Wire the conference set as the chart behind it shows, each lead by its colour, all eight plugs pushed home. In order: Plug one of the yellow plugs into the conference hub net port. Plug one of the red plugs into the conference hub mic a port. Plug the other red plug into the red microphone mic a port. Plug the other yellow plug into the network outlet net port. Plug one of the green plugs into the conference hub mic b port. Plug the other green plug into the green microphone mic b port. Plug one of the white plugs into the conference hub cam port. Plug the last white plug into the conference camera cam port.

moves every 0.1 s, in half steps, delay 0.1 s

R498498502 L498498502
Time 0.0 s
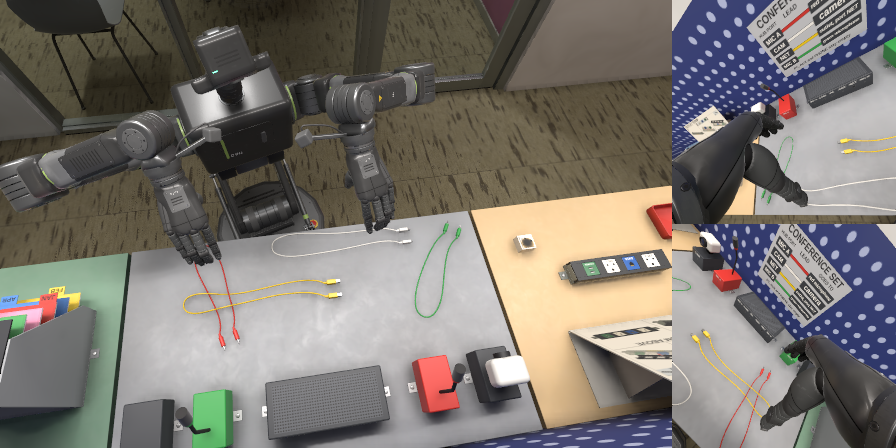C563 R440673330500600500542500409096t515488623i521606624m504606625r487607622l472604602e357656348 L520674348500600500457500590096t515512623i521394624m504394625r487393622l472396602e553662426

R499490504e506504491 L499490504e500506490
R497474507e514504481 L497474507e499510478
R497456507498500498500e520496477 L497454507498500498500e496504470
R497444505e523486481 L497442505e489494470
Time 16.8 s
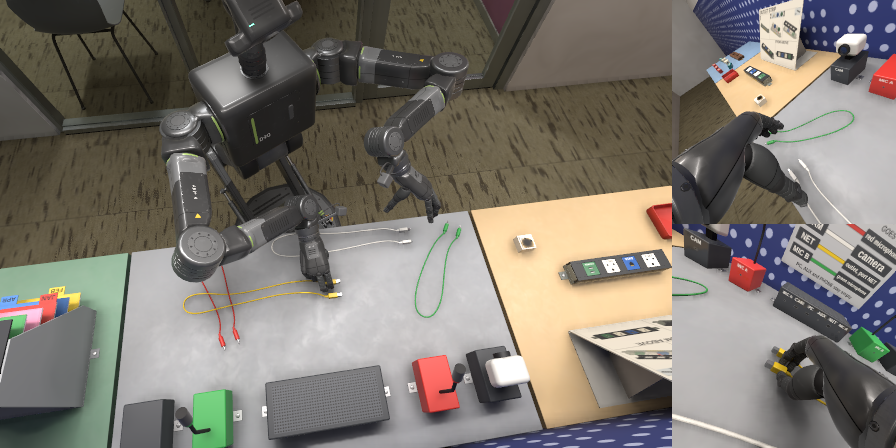C563 R502755334522595481514477404010t518550620i522577627m503573626r491533567l481534561e435682321 L556714365494597475402500520096t515512623i521394624m504394625r487393622l472396602e579674447

Rt499501500i499487499m501486496
Rt499503498i499485497m501486495
Rt498507497i499484497m501485494
Rt497512494i499483495m501485493
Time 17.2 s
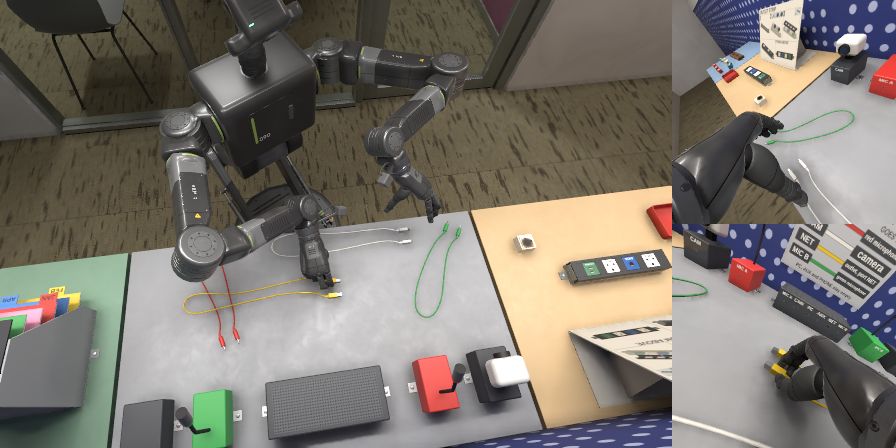C563 R502755334523595480514477404006t518546622i522570627m504564624r491533567l481534561e435682321 L556714365494597474402500520096t515512623i521394624m504394625r487393622l472396602e579674447

Rt497517492i499483495m500485492
Rt497523489i499483495m500485492
hold
R497502503
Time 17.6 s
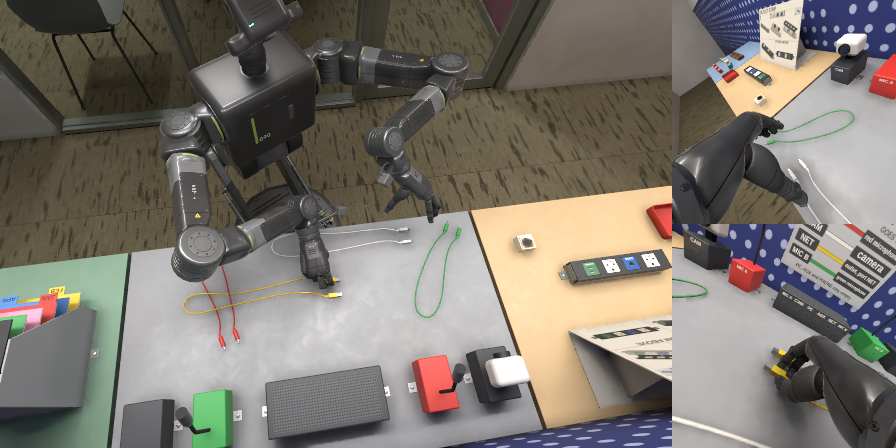C563 R503755334523595480514477404005t517544622i523567627m502561623r491533567l481534561e435682321 L556715365494597475402500520096t515512623i521394624m504394625r487393622l472396602e579674447

R503502503500504502500
R515500505502510502500
R534500507504516501500
R550500506504524499500
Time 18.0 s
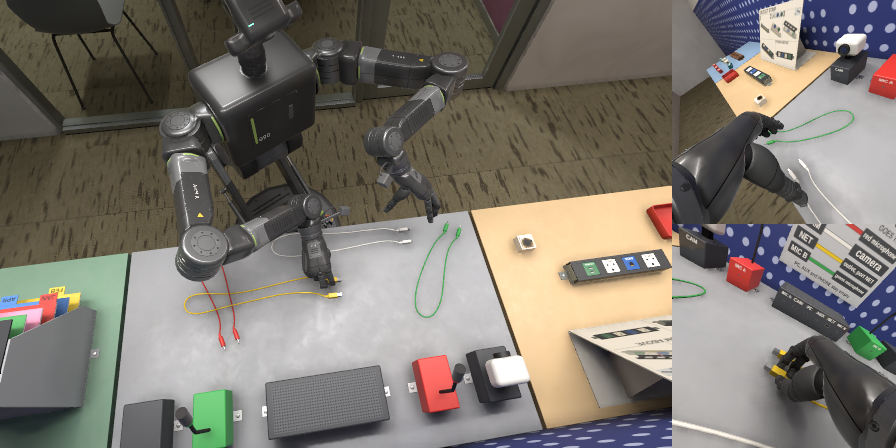C563 R503755334522596480511477403005t517545623i523567627m502562623r491533567l481534561e436682322 L556714366494597475402500520096t515512623i521394624m504394625r487393622l472396602e579674447

R557498506506530499500 L516500509
R556498504506534499500e568510531 L544502523
R549498500506536499500e564498531 L567506537
R540496496506536499500e555494529 L574506541500500498500
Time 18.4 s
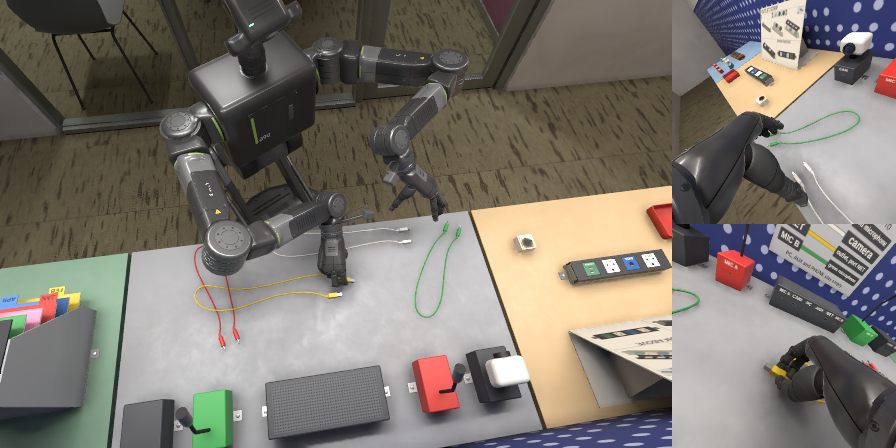C563 R515754335518596480490482402005t516544623i523567627m502562623r491533567l481534561e448685326 L561715368494597475402500520096t515512623i521394624m504394625r487393622l472396602e580675451

R531496491507538496500e544504525 L576506541
R524496489507538496500 L574504539
R522498487507538494500 L558504531
R522496487505538495500 L528502518
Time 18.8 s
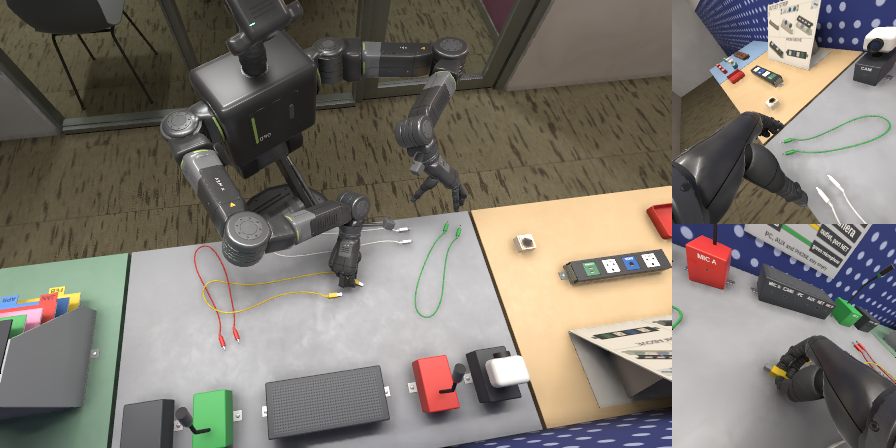C563 R521754334515597480468486406005t516544623i523566627m502561623r491533567l481534561e457685332 L575716375495597475402500520096t515512623i521394624m504394625r487393622l472396602e582677466

R524496487505538495500 L507498505
R522496487505538497500
R522496487505538497500
R522496487505538497500e535506531
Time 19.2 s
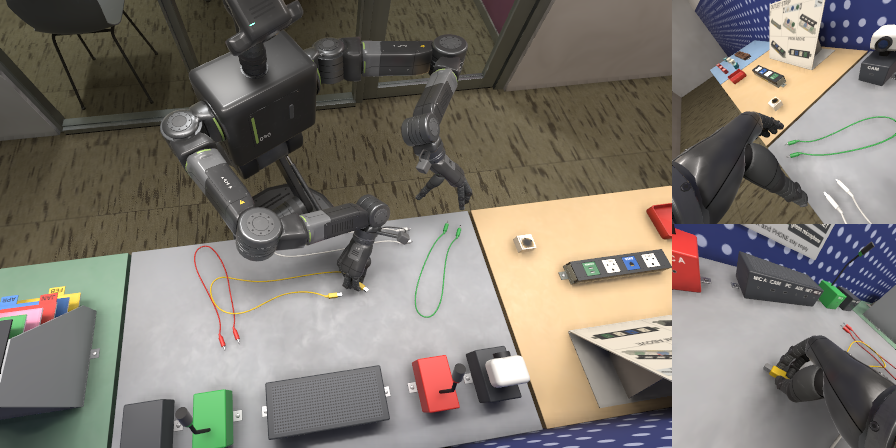C563 R526754331512597481442491419005t516544623i523566627m502561623r491533567l481534561e463688336 L579717377495597475402500520096t515512623i521394624m504394625r487393622l472396602e582678469

R524496487505536495500e535510531
R524494487505536495500e531520532
R518498490505534495500e529528533
R514498491505530497500e527520531
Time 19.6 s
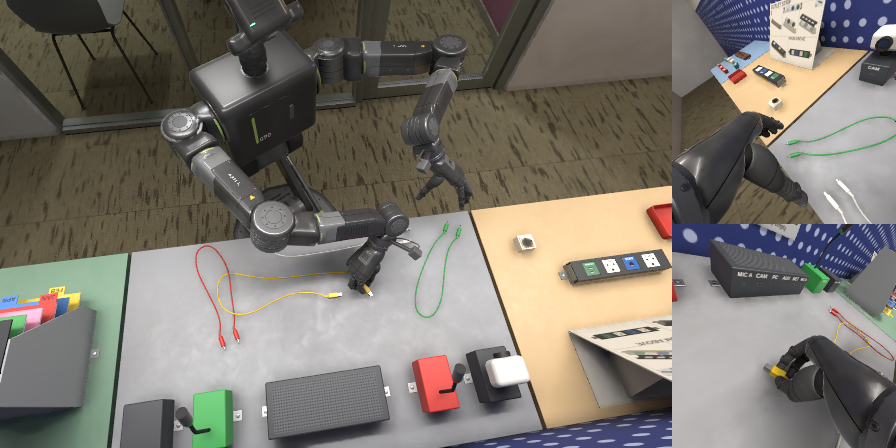C563 R531754328510598482423496436005t516544623i523566627m502561623r491533567l481534561e470691342 L579717377495597475402500520096t515512623i521394624m504394625r487393622l472396602e582678469

R509498494503520497500
R503500497
R500500500500502498500
hold
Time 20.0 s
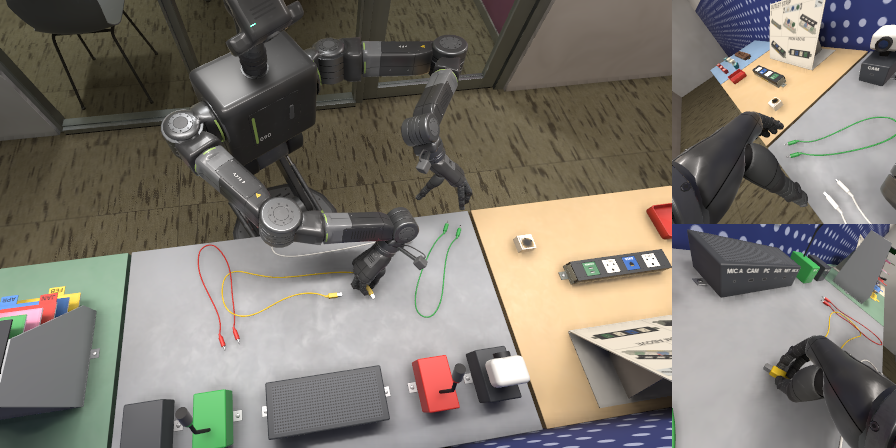C563 R533754327509598483416498446005t516544623i523566627m502561623r491533567l481534561e473693346 L579717377495597475402500520096t515512623i521394624m504394625r487393622l472396602e582678469

hold
hold
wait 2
R496498499 L496498499
hold
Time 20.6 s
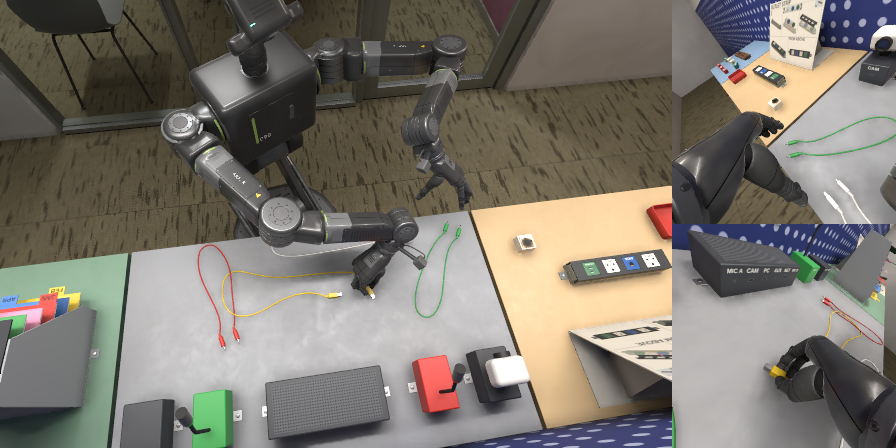C563 R533754327509598483416498446005t516544623i523566627m502561623r491533567l481534561e473693346 L579717377495597475402500520096t515512623i521394624m504394625r487393622l472396602e582678469

hold
hold
Rt501505498i500504500m500503499
Rt501508497i500514501m500509499
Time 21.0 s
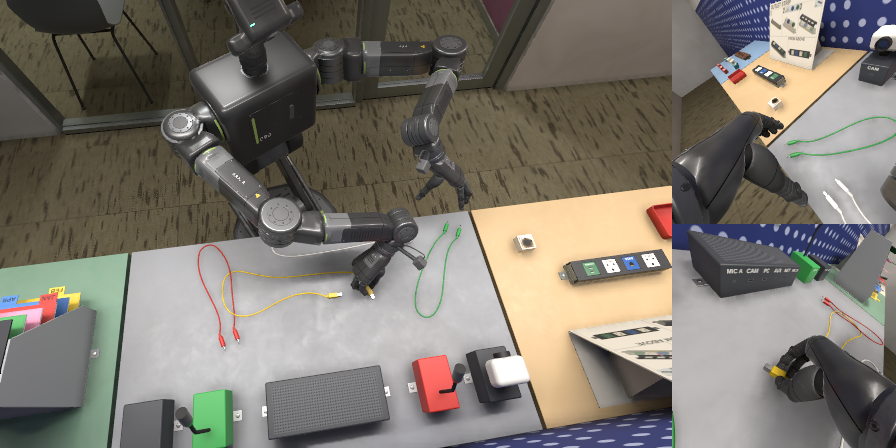C563 R533754327509598483416498446005t516544623i523566627m502562623r491533567l481534561e473693346 L578717377495597475402500520096t515512623i521394624m504394625r487393622l472396602e582678469

Rt501511496i500515501m500508498
Rt501511495i500516500m501508498
Rt500506497i501511499m500508497
Rt499500499i501503499m500510498
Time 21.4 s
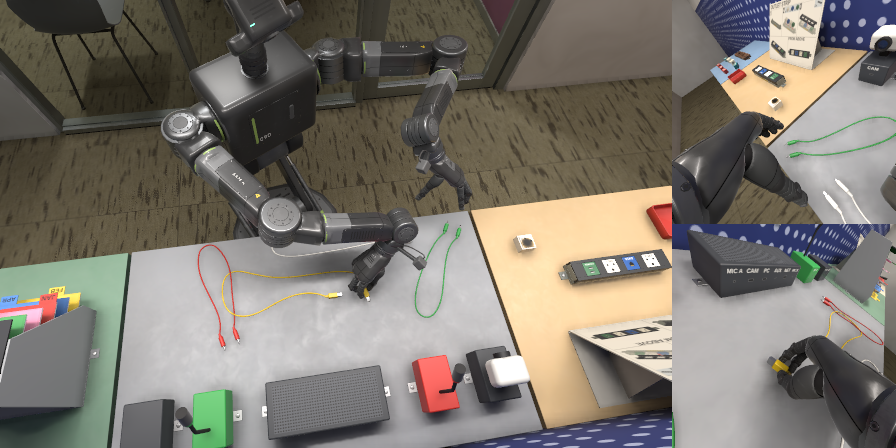C563 R533754327509598483416498446010t518554619i523584627m502573621r491533567l481534561e473693346 L578717377495597475402500520096t515512623i521394624m504394625r487393622l472396602e582678469

Rt498492503i501498500m498512500
Rm498514502
Rt500495503i499499500m500506503
Ri498500499m502500503
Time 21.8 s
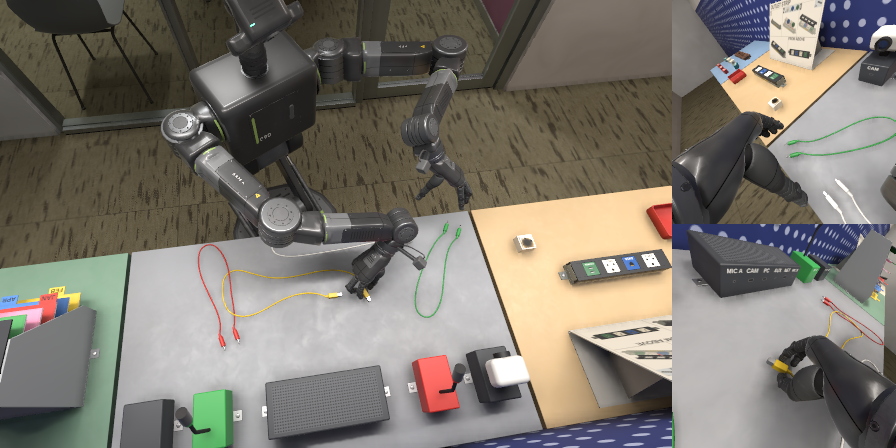C563 R533754327509598483416498446024t516548621i524585627m500588621r491533567l481534561e473693346 L578717377495597475402500520096t515512623i521394624m504394625r487393622l472396602e582678469

Ri498501499m503497503
Ri498501499
Rm501499501
R498492500m501499501
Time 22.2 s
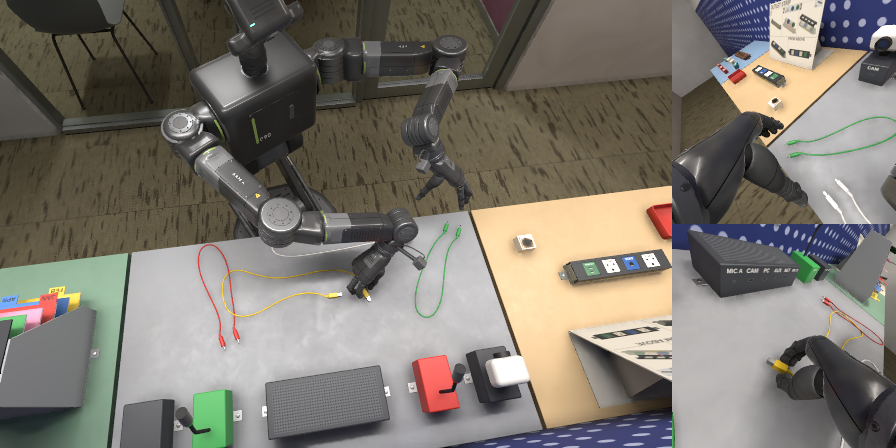C563 R533754327509598483416498446024t517547622i522585626m503587625r491533567l481534561e473693346 L578717377495597475402500520096t515512623i521394624m504394625r487393622l472396602e582678469

R498482500m501498501
R494468499498496500500
R485456499498488502500m500499500
R477454499497476503500m500501500
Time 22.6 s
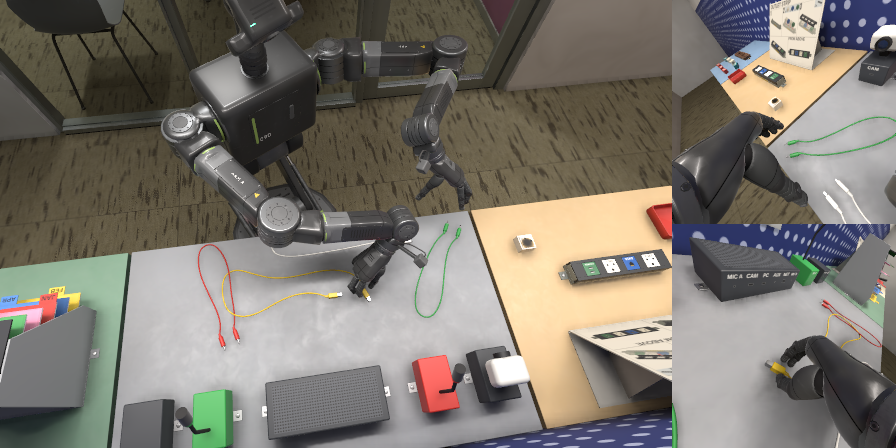C563 R532750327509598482417498444023t517547622i521585626m504585626r491533567l481534561e473692346 L578717377495597475402500520096t515512623i521394624m504394625r487393622l472396602e582678469

R467466499495466503500e461450459
R460478496493462504500e459438462
R458484495493460504500e456440464
R458484497493460504500
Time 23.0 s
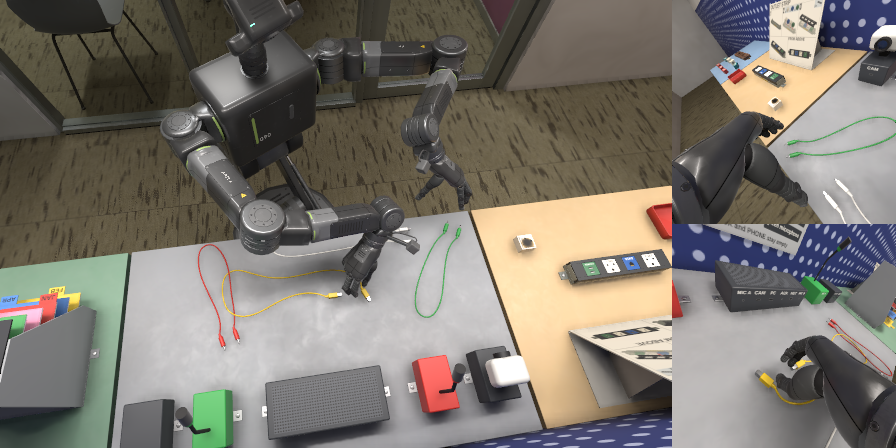C563 R526744326511597480431493427023t517547622i521585626m504586626r491533567l481534561e466683338 L578717377495597475402500520096t515512623i521394624m504394625r487393622l472396602e582678469

R458486497493458504500
R458484497493458506500
R458484497493460506500
R459484499493460504500
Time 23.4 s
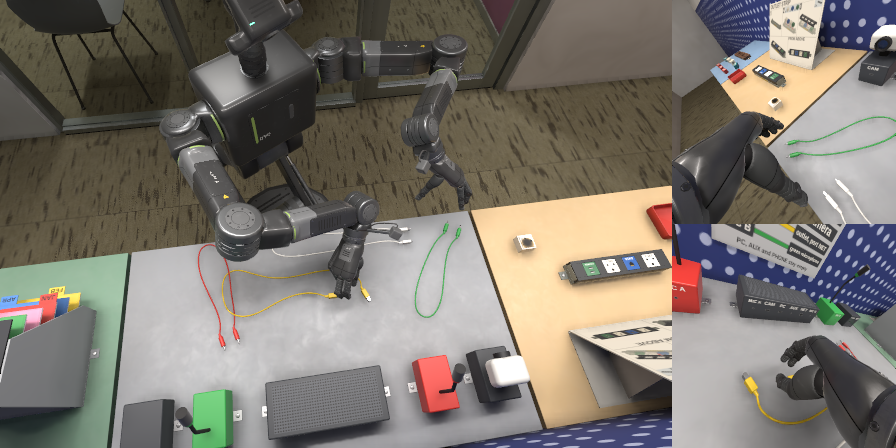C563 R519742326514597479455488412024t517547622i521585626m504586626r491533567l481534561e456675331 L578717377495597475402500520096t515512623i521394624m504394625r487393622l472396602e582677469

R458484497493460504500
R458484497493458504500
R458484497493458504500
R460492496493460504500
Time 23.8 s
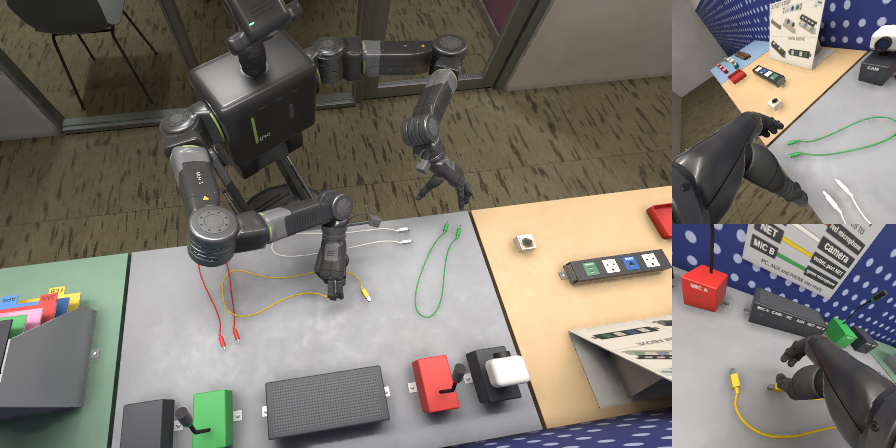C563 R511739325518596479482482403024t517547622i521585626m504586626r491533567l481534561e445669326 L578717377495597475402500520096t515512623i521394624m504394625r487393622l472396602e582677469

R460502496493460504500
R467522497495468503500e447514483
R479546498498482502500e475536487
R492550500500494500500
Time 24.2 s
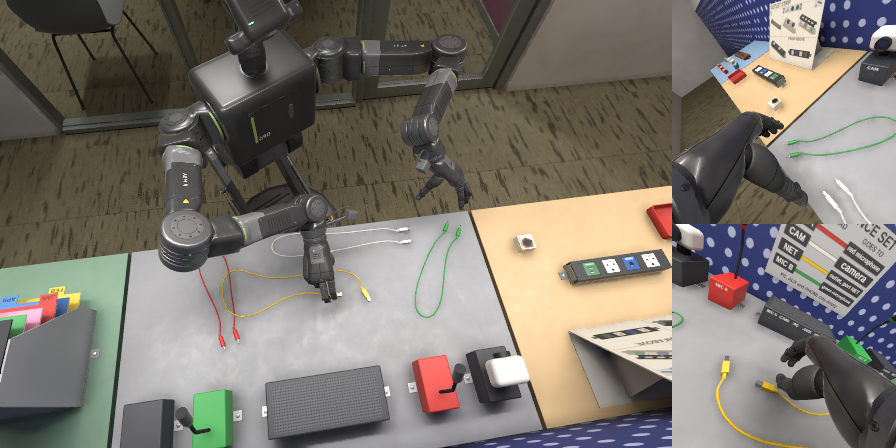C563 R505741324521596479506477403024t517547622i521585626m504586626r491533567l481534561e433667323 L578717377495597475402500520096t515512623i521394624m504394625r487393622l472396602e582677469

R498530500
hold
hold
hold
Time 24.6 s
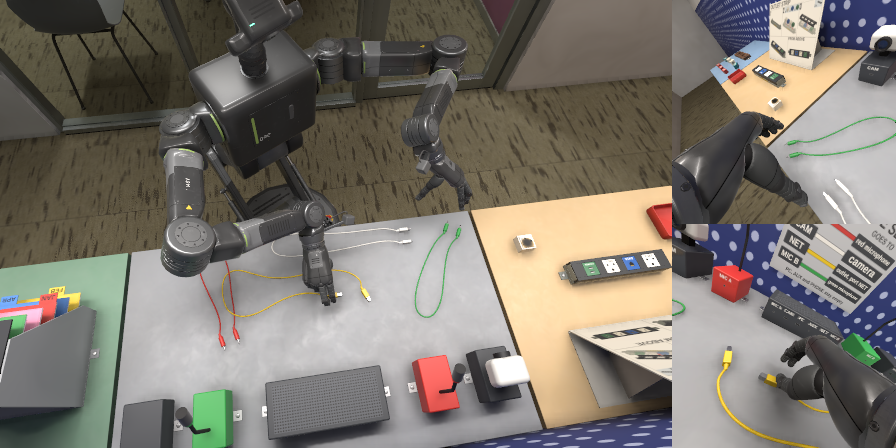C563 R505746324521596479507477403024t517547622i521585626m504586626r491533567l481534561e432672322 L578717377495597475402500520096t515512623i521394624m504394625r487393622l472396602e582678469

hold
hold
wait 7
R496516501500494500500
R494532501500488500500
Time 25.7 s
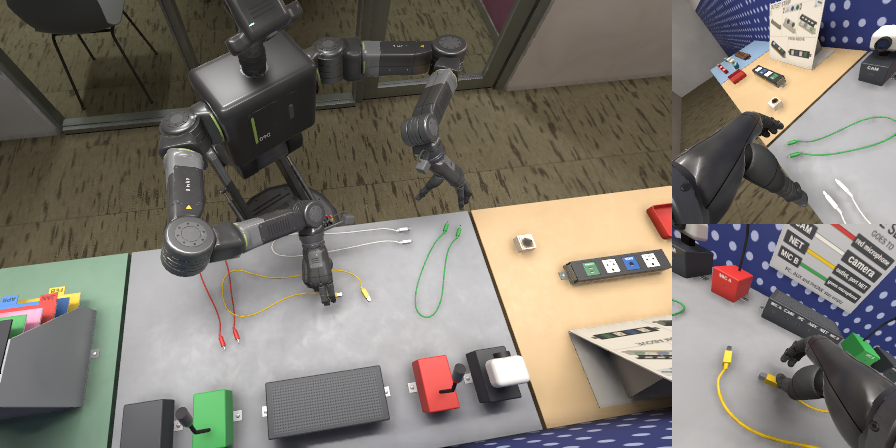C563 R504746324521596479507477403024t517547622i521585626m504586626r491533567l481534561e432672322 L578717377495597475402500520096t515512623i521394624m504394625r487393622l472396602e582678469

R492540502
R496532501
R498522500
R498514500
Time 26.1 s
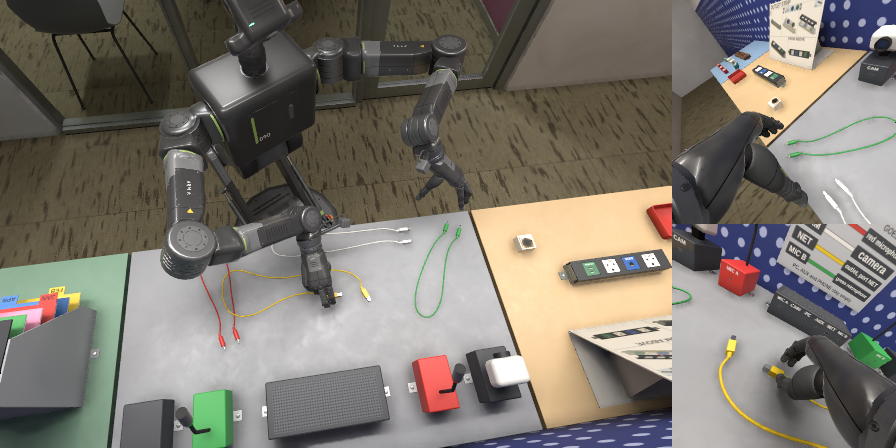C563 R504753324522596481512478403024t517547622i521585626m504586626r491533567l481534561e432676321 L578717377495597475402500520096t515512623i521394624m504394625r487393622l472396602e582678469

R498506500
hold
Rt500499500
Rt500498499
hold
